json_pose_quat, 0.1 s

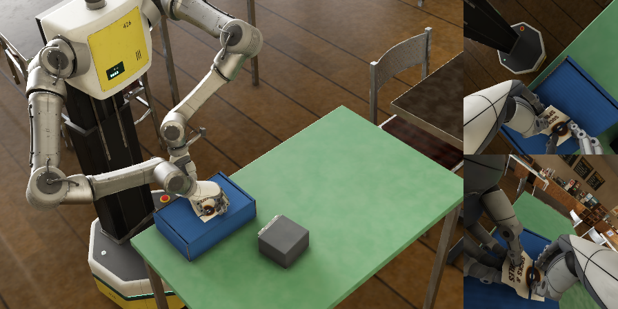R 555 -118 96, 0 0 -100, 49 87 0, 29, tips 15 27 134, 24 73 136, 7 73 135, -11 74 131. L 488 -106 115, 74 -32 -59, 58 -13 80, 0, tips 17 -42 134, 25 -57 135, 7 -58 136, -11 -53 131. Base. Camera 1500 -996 1536, -50 53 -69, 77 63 -8
{"right": {"position": [0.555, -0.118, 0.096], "rotation": [0.000, 0.251, 0.968, 0.002], "gripper": 0.029, "thumb": [0.015, 0.027, 0.134], "index": [0.024, 0.073, 0.136], "middle": [0.007, 0.073, 0.135], "ring": [-0.011, 0.074, 0.131]}, "left": {"position": [0.488, -0.106, 0.115], "rotation": [0.389, 0.717, 0.532, 0.228], "gripper": 0.000, "thumb": [0.017, -0.042, 0.134], "index": [0.025, -0.057, 0.135], "middle": [0.007, -0.058, 0.136], "ring": [-0.011, -0.053, 0.131]}, "base": [0.000, 0.000, 0.000]}

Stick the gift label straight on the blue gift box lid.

{"right": {"position": [0.555, -0.118, 0.093], "rotation": [0.000, 0.251, 0.968, 0.001], "thumb": [0.014, 0.028, 0.134], "index": [0.025, 0.074, 0.136], "middle": [0.007, 0.074, 0.136]}, "left": {"position": [0.490, -0.106, 0.118], "thumb": [0.017, -0.042, 0.133], "index": [0.024, -0.059, 0.135], "middle": [0.007, -0.059, 0.135], "ring": [-0.011, -0.054, 0.131]}}
